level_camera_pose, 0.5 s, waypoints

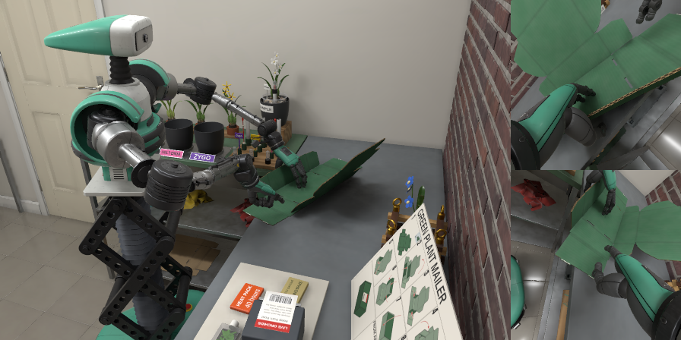R -19 747 1167, -9 99 -14, 72 16 67, 56, tips 33 78 95, 27 144 96, 4 154 102, -9 37 60, -22 37 55. L 97 786 1452, 0 100 1, -78 0 62, 75, tips 17 -22 121, 22 -106 124, 5 -118 123, -12 -107 122, -28 -104 102. Base. Camera 1650, -2 45 89, 100 4 0
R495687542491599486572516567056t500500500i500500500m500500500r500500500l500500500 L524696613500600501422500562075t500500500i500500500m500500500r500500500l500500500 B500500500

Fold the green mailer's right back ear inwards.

R517696524512598485552506585056 L524699614496600503422495562060m500511504r500501499l500499500
